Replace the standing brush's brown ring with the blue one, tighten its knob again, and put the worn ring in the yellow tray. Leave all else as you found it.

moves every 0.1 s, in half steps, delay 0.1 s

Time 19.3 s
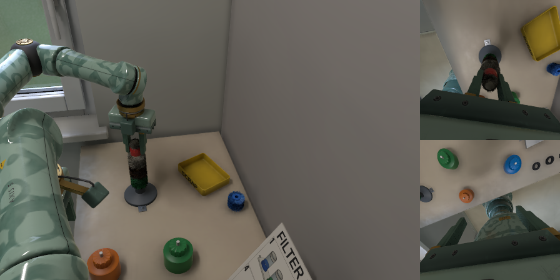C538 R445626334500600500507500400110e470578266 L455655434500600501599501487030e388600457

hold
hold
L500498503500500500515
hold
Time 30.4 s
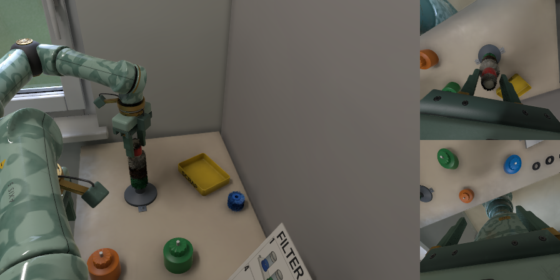C538 R445626334500600500507500400110e470578266 L456654435500600502541498591045e388600457

hold
L499500501
hold
L500500500500500500460
L500498500500500500460
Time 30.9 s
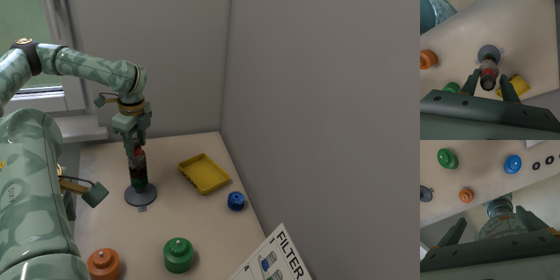C538 R445626334500600500507500400110e470578266 L456654435500600502541498591045e388600457

L503498506501500499469
hold
L501498504501492499500
L501498504501458499500
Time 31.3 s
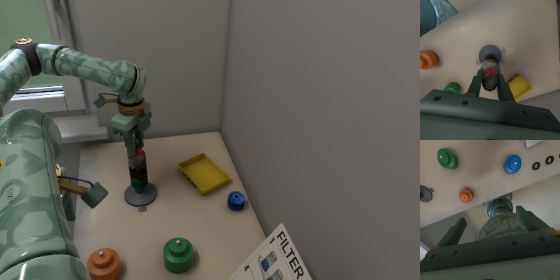C538 R444626334500600500507500400110e470578266 L455654434500600501541499591031e388600457

L501498504501418499500
L501498504501398499500
L503498506501394499500
L501498507501392499500
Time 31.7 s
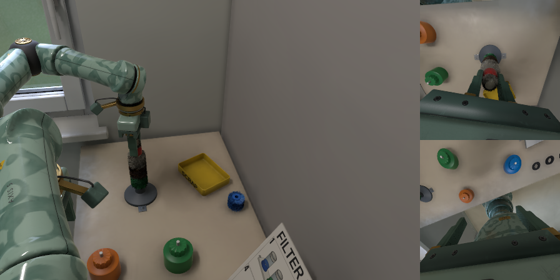C538 R445626334500600500507500400110e470578266 L455654434500600501495499600031e388600457

L501498507501392499500
L501498507500394500500
L501498507500392500500
L501498507501392501500
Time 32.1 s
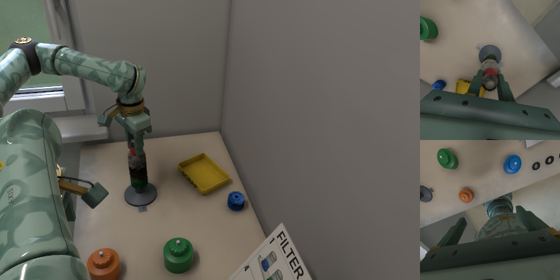C538 R445626334500600500507500400110e470578266 L456654434500600501427499569031e388600457

L501498507503392500500
L501498507503392500500
L500498508501392501500
L500498508501392501500
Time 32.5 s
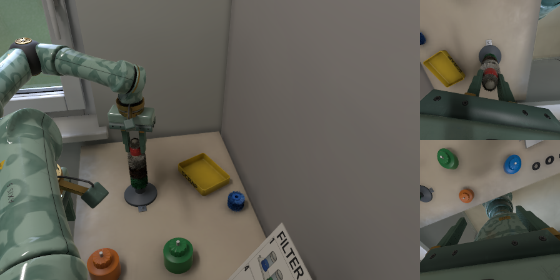C538 R445626334500600500507500400110e470578266 L456654434500600501400500499031e388600457

L500498508501392501500
L500498508501394501500
L498498507501394501500
L498496507500392500500
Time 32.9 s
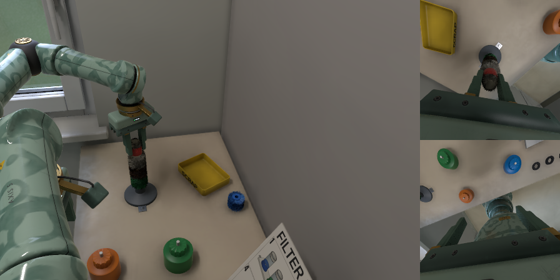C538 R445626334500600500507500400110e470578266 L456654434501600501429501430031e388600457

L498492507500392500500
L498490507499394501500
L498488507500394500500
L500488506500392500500
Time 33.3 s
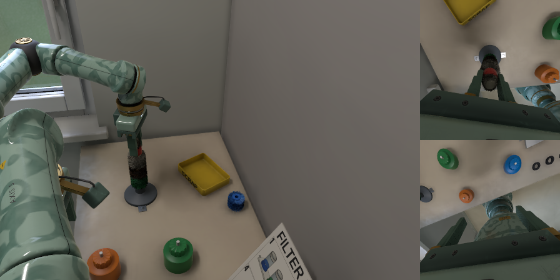C538 R445626334500600500507500400110e470578266 L456654434500600502497502400031e388600457

L500488506500400500500
L498494504500436500500
hold
hold
